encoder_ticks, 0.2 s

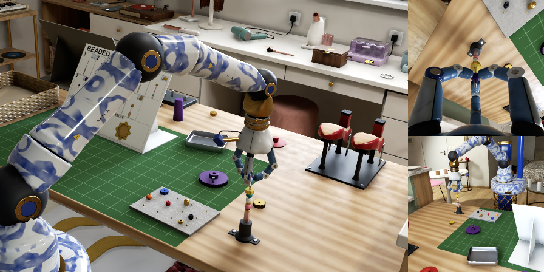R joints 30 44 -9 70 7 66 -39, 529 -328 170, 1 -1 -100, 100 1 1, 12, tips 0 -14 132, 11 6 132, -12 6 132. Torso joints 541. Camera -620 -546 815, 87 26 -42, 32 -95 7
2386,2548,1946,2847,2124,2796,1602,12,0,-14,132,11,6,132,-12,6,132,541

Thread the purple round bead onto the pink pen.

2387,2560,1948,2863,2125,2767,1601,0,0,-11,130,5,3,128,-7,3,128,541
